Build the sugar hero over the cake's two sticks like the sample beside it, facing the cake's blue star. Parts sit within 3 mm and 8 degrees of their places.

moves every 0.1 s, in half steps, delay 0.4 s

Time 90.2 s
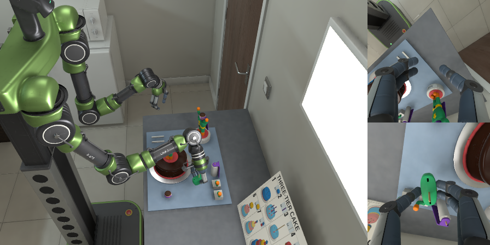C547 R513813467500600500444500583026t500478645i512522646m488522646e426771442 L465801573500600500560500580042t500530645i512471647m488471647e379778533

R413406573502426502500
R413406573500428502500
R413412573500432502500
R415442573500440502500
R421480567502450502500
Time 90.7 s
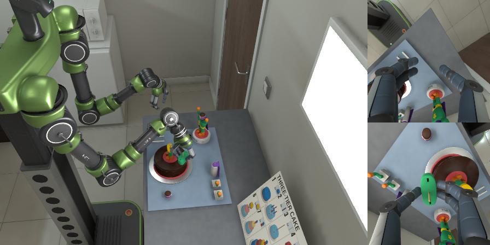C547 R494793483499600501409498542026t500478645i512522646m488522646e416774442 L465801573500600500560500580042t500530645i512471647m488471647e379778533

R442522546502462504500
R467548523502474502500
R486542507
R496524500
hold
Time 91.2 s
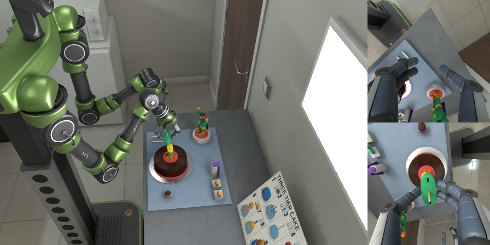C547 R476781499498600500400498498026t500478645i512522646m488522646e412774445 L465801573500600500560500580042t500530645i512471647m488471647e379778533

hold
hold
hold
R516500493500500502500
R532502491
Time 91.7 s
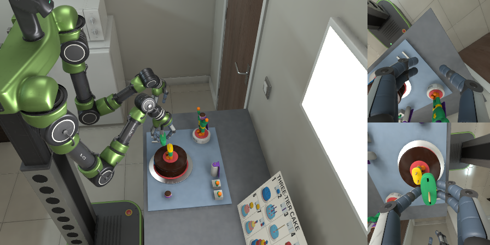C547 R474787501497600500401497489026t500478645i512522646m488522646e410775442 L465801573500600500560500580042t500530645i512471647m488471647e379778533

R542506488
R538510489500498500500
R524508493
R512502496
hold
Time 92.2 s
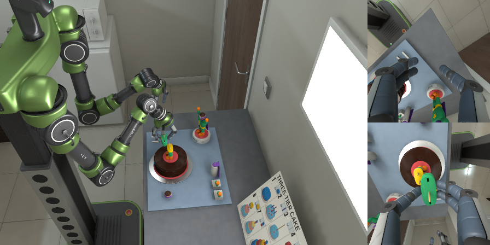C547 R477788500496600500401496489026t500478645i512522646m488522646e412775443 L465801573500600500560500580042t500530645i512471647m488471647e379778533

hold
Rt500503500i500496499m500496499
hold
R498502498
R498510498
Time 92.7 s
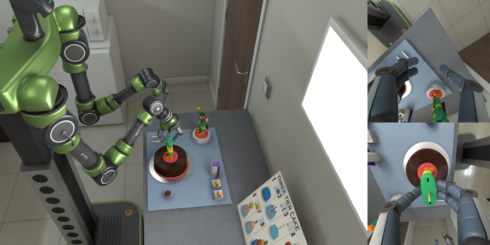C547 R481789499496600500401496489026t500478645i512522646m488522646e413775443 L465801573500600500560500580042t500530645i512471647m488471647e379778533

R496516498500502498500
R496520498
R496520498
R498520498
R498516498
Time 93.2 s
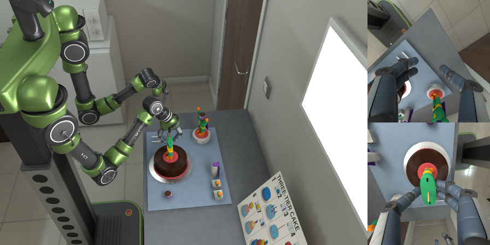C547 R482790499496600500401496489026t500478645i512521646m488521646e412775443 L465801573500600500560500580042t500530645i512471647m488471647e379778533

hold
hold
hold
hold
R498498498t500502499i500498499m500498499
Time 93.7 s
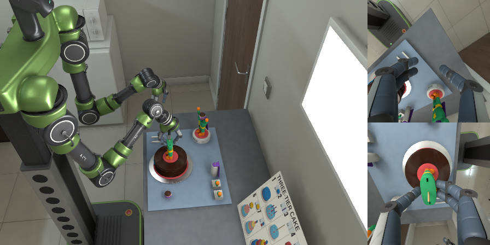C547 R481794499497600500401497489026t500478645i512521646m488521646e411775441 L465801573500600500560500580042t500530645i512471647m488471647e379778533

Rt500499500i500501500m500501500
Rt500498500i500502500m500502500
Rt500497500i500503500m500503500
Rt500496500i500504500m500504500
Rt500493500i500508500m500508500
Rt500493500
hold
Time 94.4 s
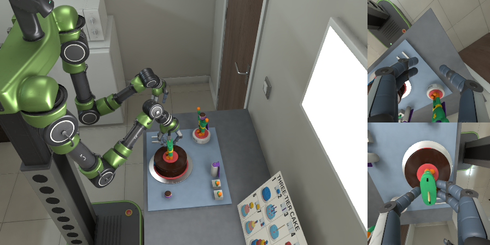C547 R481795499497600500401497489030t500476646i512523646m488523646e411775441 L465801573500600500560500580042t500530645i512471647m488471647e379778533

Rt500498500
Ri500501500
hold
hold
R498478498 L497490484502478500500t500505501i500495500m500495500
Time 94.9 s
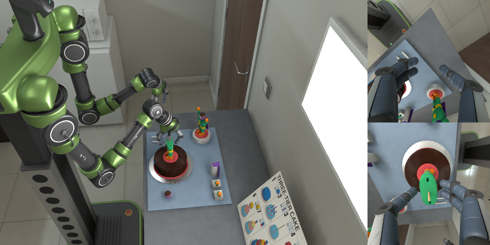C547 R481794499497600500401497489045t500468646i512531646m488531646e411775441 L465801573500600500560500580042t500530645i512471647m488471647e379778533

R500456492502502500500 L497482468502456502500
R507440464502508500500 L492484452500432504500
R515440429500516500500 L494494442500418502500t500502500
R524466393500524500500 L509502434498414492500
R529494367500530500500 L533506431497418480500
R530516353500534498500 L569504425491428464500
R532522349498538498500 L597502422486438452500
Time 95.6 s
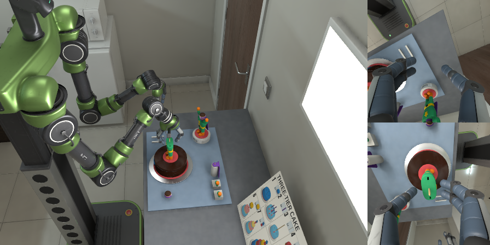C547 R483786494497600501400497493045t500468646i512531646m488531646e413775442 L464799566498600500530501595051t500535646i512467647m488466647e382778535

R532526349498540498500 L615498416478444445500
R534526349498542498500 L619498411470444445500
R534526351498542498500 L614496404462444447500
R532526351496542498500 L610496398452442454500
R532526351496540498500 L600496390442440460500
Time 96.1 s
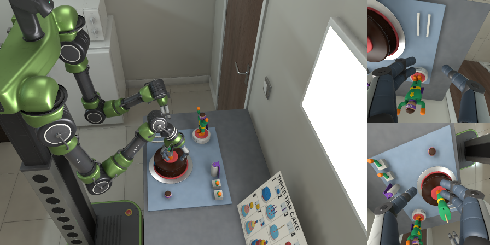C547 R490788464498600502402497519045t500468646i512531646m488531646e409777432 L480800550525597497479508597052t500535646i512467647m488466647e390778535

R532526349496538498500 L592496388435438470500
R532526351498534498500 L580496387431438481500
R531526359498530498500 L568498387428438493500
R526532385498522498500 L554500392428438503500
R519534417498516498500 L544502398429436515500
